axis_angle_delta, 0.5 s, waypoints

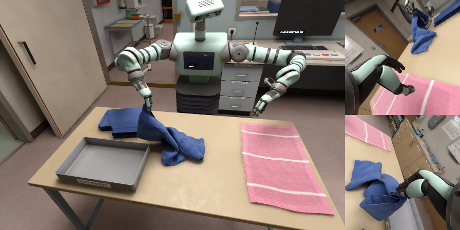R 671 -164 222, 0 0 -100, 77 64 0, 0, tips 11 37 105, 19 45 106, 3 52 104. L 522 310 127, 18 -24 -95, -77 57 -29, 48, tips 12 -9 104, 18 -70 105, 4 -70 105. Base. Camera 1270 76 653, -78 -18 -60, -19 98 -5

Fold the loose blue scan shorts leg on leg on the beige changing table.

right position: 0.1 -0.1 0.0; thumb: 0.9 4.3 -3.0; index: -0.6 -3.4 -2.1; middle: 0.1 -1.0 -0.5
left position: 4.1 -15.8 -2.7; rotation: -0.15 0.39 -0.91 16.3; gripper: 4.9; thumb: 0.0 0.0 0.0; index: 0.0 -0.1 0.0; middle: 0.0 0.0 0.0
base: 0.0 0.0 0.0
